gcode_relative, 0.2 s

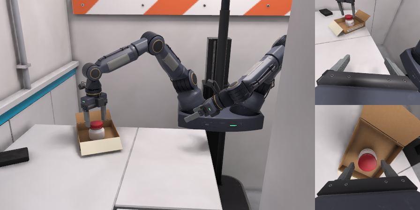R 433 -601 86, 1 0 -100, -84 54 0, 80. L 423 -176 126, -30 -77 -57, -93 37 0, 106. Camera 1556 -251 584, -94 -6 -35, -7 100 0

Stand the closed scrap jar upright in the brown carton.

T1 G91 G1 X-0.1 Y0.1 Z31.0 A-0.8 B-1.5 C-0.5 S84.2
